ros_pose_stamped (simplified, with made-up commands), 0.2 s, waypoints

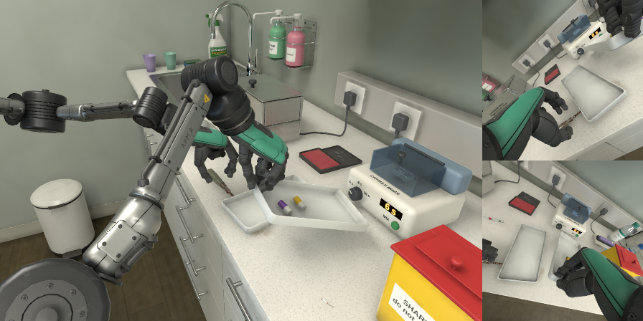R 602 -73 151, -11 11 -99, 97 -22 -14, 0, tips 13 40 124, 24 51 126, 2 54 125, -10 41 57, -22 42 51. L 592 96 73, 13 0 -99, -99 0 -13, 33, tips 15 -23 124, 24 -71 125, 6 -71 126, -10 -41 66, -22 -39 59. Camera 370 -528 491, 35 79 -50, 91 -41 -1
right_pose: {position: {x: 0.6016, y: -0.0733, z: 0.1506}, orientation: {x: -0.780, y: -0.620, z: 0.010, w: 0.079}}
right_gripper: {position: 0.0000}
right_thumb: {thumb_x: 0.0129, thumb_y: 0.0405, thumb_z: 0.1242}
right_index: {index_x: 0.0241, index_y: 0.0512, index_z: 0.1260}
right_middle: {middle_x: 0.0023, middle_y: 0.0538, middle_z: 0.1251}
right_ring: {ring_x: -0.0095, ring_y: 0.0413, ring_z: 0.0569}
right_little: {little_x: -0.0217, little_y: 0.0415, little_z: 0.0508}
left_pose: {position: {x: 0.5915, y: 0.0962, z: 0.0729}, orientation: {x: -0.706, y: 0.705, z: -0.046, w: 0.047}}
left_gripper: {position: 0.0329}
left_thumb: {thumb_x: 0.0147, thumb_y: -0.0227, thumb_z: 0.1244}
left_index: {index_x: 0.0240, index_y: -0.0705, index_z: 0.1252}
left_middle: {middle_x: 0.0060, middle_y: -0.0705, middle_z: 0.1255}
left_ring: {ring_x: -0.0096, ring_y: -0.0405, ring_z: 0.0656}
left_little: {little_x: -0.0215, little_y: -0.0389, little_z: 0.0594}

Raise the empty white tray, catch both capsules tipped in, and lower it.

right_pose: {position: {x: 0.6066, y: -0.0686, z: 0.1664}, orientation: {x: -0.802, y: -0.587, z: 0.008, w: 0.111}}
right_gripper: {position: 0.0005}
right_thumb: {thumb_x: 0.0201, thumb_y: 0.0707, thumb_z: 0.1095}
right_index: {index_x: 0.0190, index_y: 0.0341, index_z: 0.1183}
right_middle: {middle_x: 0.0052, middle_y: 0.0408, middle_z: 0.1172}
right_ring: {ring_x: -0.0105, ring_y: 0.0422, ring_z: 0.0560}
right_little: {little_x: -0.0214, little_y: 0.0416, little_z: 0.0506}
left_pose: {position: {x: 0.5913, y: 0.0518, z: 0.0655}, orientation: {x: -0.706, y: 0.705, z: -0.046, w: 0.048}}
left_gripper: {position: 0.0333}
left_thumb: {thumb_x: 0.0147, thumb_y: -0.0224, thumb_z: 0.1248}
left_index: {index_x: 0.0242, index_y: -0.0709, index_z: 0.1254}
left_middle: {middle_x: 0.0068, middle_y: -0.0706, middle_z: 0.1253}
left_little: {little_x: -0.0214, little_y: -0.0389, little_z: 0.0595}
